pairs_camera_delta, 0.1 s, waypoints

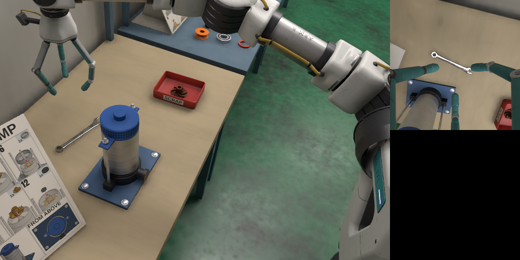R -329 -118 923, -12 69 71, 62 -51 60, 70, tips 0 -42 197, 36 21 197, -36 21 197. Base. Camera 1573, 12 -69 -71

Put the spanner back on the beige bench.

done
